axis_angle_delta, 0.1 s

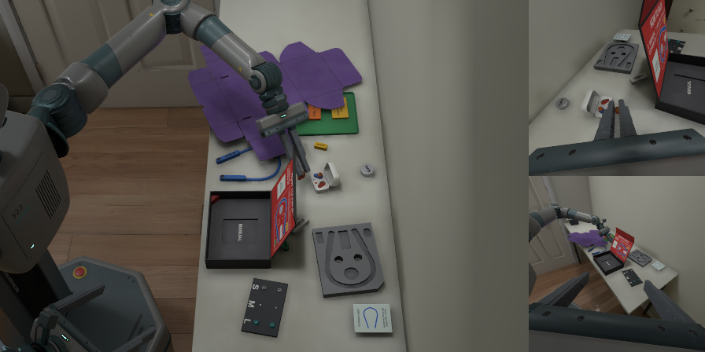R 476 -220 318, 27 81 -52, 93 -36 -8, 128. L 647 397 60, 55 -50 -68, -67 -74 0, 10. Base. Camera 964 -679 1531, -22 56 -80, 95 32 -4

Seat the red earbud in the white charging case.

right position: 0.0 0.0 0.0
left position: 4.3 0.2 -0.1; rotation: 0.25 -0.41 0.87 0.2; gripper: 0.7
base: 0.0 0.0 0.0
